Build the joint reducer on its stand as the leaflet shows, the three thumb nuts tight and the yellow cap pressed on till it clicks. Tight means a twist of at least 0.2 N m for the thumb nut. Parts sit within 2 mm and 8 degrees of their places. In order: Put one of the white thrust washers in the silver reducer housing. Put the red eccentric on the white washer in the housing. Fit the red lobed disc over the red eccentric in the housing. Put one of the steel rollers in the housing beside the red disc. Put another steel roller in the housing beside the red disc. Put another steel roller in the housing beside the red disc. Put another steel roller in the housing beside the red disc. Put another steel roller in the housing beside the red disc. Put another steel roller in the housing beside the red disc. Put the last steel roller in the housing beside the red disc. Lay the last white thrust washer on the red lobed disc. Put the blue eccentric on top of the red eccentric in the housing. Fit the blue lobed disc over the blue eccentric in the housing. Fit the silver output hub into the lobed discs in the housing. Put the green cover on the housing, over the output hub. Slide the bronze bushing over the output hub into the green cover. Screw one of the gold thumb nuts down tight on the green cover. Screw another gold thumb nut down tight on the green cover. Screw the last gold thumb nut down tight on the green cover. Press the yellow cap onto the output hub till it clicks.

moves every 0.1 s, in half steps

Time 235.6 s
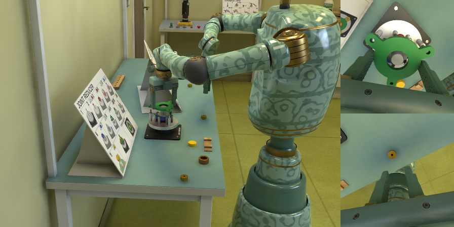C522 R545649678500600500534500594029e564582747 L496653637500600501590500544083e524593570

L500512498
L500510500
L500508500
L502506500
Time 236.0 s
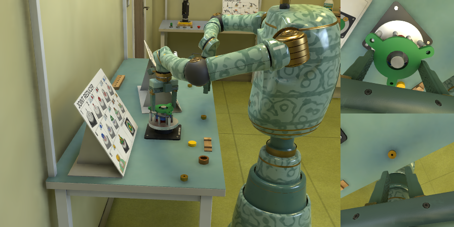C522 R545649678500600500534500594029e564582747 L496655637500600501590500544083e525595571

L502506498
L500506498
L500506500
L500508500
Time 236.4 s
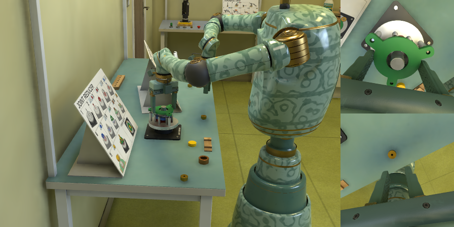C522 R545649678500600500534500594029e564582747 L496657637500600501590500544083e525596571

L500508500
L500510500
L500510500
L500508498
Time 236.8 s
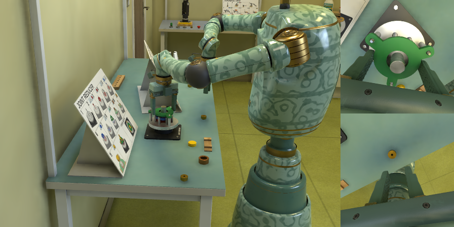C522 R545649678500600500534500594029e564582747 L496659637500600501590500544083e525597571

L500506498
hold
hold
L500498500
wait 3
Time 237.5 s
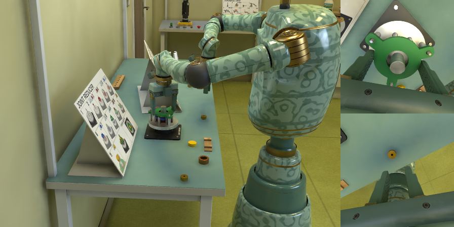C522 R545649678500600500534500594029e564582747 L496659637500600501590500544083e525597571

L500500500500500500510
L500500500500500500506
hold
hold
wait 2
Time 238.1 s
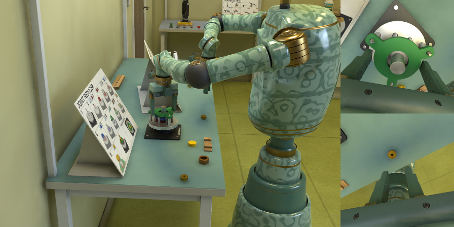C522 R545649678500600500534500594029e564582747 L496659637500600501590500544089e525597571

L505476495500498500500
L509456486500496500500
L522452462500490500500
L538466436500482500500
